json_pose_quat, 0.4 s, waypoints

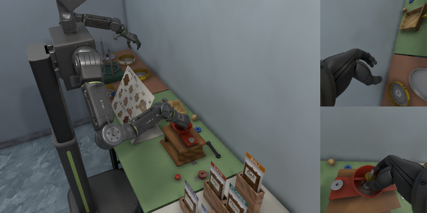R 464 -296 176, 21 38 -90, 87 -49 -1, 15, tips 14 20 105, 13 58 106, 5 37 56, -9 35 50, -18 34 45. L 473 419 332, 16 25 -95, -84 54 0, 35, tips 13 -15 104, 20 -63 105, 6 -63 105, -8 -34 56, -18 -33 50. Base. Camera -56 -1264 1058, 31 76 -57, 91 -41 -5
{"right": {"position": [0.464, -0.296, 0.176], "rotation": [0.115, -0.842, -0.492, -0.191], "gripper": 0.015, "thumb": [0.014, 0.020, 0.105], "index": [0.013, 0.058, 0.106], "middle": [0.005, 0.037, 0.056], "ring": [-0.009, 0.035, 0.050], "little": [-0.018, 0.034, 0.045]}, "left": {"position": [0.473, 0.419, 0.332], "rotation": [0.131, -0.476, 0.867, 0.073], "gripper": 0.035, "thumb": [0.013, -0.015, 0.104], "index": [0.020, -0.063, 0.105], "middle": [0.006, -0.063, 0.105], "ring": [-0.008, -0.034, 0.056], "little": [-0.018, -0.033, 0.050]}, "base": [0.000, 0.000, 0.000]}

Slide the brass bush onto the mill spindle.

{"right": {"gripper": 0.022, "thumb": [0.013, 0.015, 0.105], "index": [0.013, 0.064, 0.106], "middle": [0.005, 0.037, 0.057]}, "left": {"little": [-0.018, -0.033, 0.049]}}
